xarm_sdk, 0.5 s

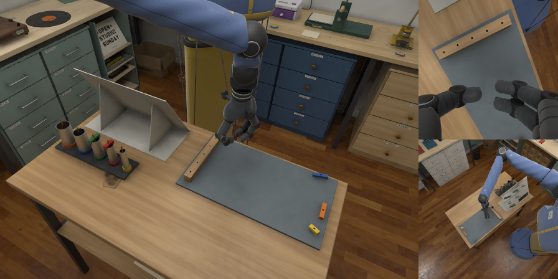R 672 -173 173, 0 -1 -100, -29 96 -1, 18, tips 0 -22 158, 15 19 160, -15 19 160. Base. Camera 1317 -474 853, -68 22 -70, 28 96 3
arm.set_servo_cartesian([671.5, -172.7, 173.1, -179.7, -0.2, -162.8])
arm.set_gripper_position(103)
arm.move_thumb(0.0, -21.6, 158.4)
arm.move_index(15.2, 19.3, 160.3)
arm.move_middle(-15.2, 19.3, 160.1)
base.move(0.0, 0.0, 0.0)

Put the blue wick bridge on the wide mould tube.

arm.set_servo_cartesian([713.8, -56.0, 165.6, -179.8, 0.3, -144.0])
arm.set_gripper_position(101)
arm.move_thumb(0.0, -21.9, 158.4)
arm.move_index(15.2, 18.5, 160.2)
arm.move_middle(-15.2, 18.5, 160.1)
